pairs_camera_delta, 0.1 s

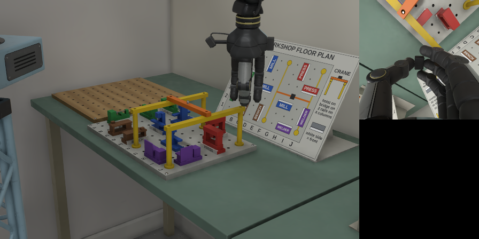R 169 -65 1241, 2 92 40, 22 -40 89, 17, tips 0 -21 176, 30 9 177, 0 19 178, -30 6 177. Camera 539, 0 -94 -35

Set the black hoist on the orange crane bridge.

position x=-61 y=-11 z=+19 rotation rx=+0.2 ry=+15.7 rz=+6.7 grip=-15 thumb thumb_x=+0 thumb_y=+2 thumb_z=-1 index index_x=+0 index_y=+1 index_z=+0 middle middle_x=+0 middle_y=-3 middle_z=-1 ring ring_x=+0 ring_y=+0 ring_z=+0
